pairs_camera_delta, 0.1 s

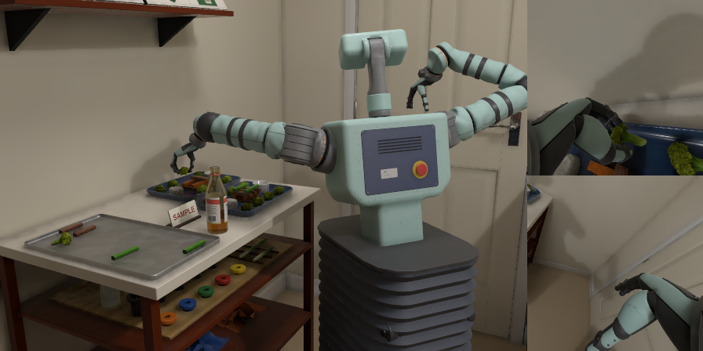R 541 -240 1827, 2 97 25, -35 -22 91, 81, tips 13 -10 103, 18 89 104, 3 90 105. L -294 -21 1916, -2 90 44, 97 -8 21, 32, tips 13 -16 104, 20 -60 106, 5 -60 105. Base. Camera 508, -2 -97 -25

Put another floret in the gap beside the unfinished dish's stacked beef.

R: position x=+0 y=+0 z=+0 | L: position x=+1 y=+19 z=+5 rotation rx=+0.0 ry=+0.1 rz=+0.0 grip=-15 thumb thumb_x=+0 thumb_y=-5 thumb_z=-1 index index_x=-1 index_y=+4 index_z=-1 middle middle_x=+0 middle_y=+2 middle_z=-1 | base forward=+0 left=+0 turn_left=+0.0
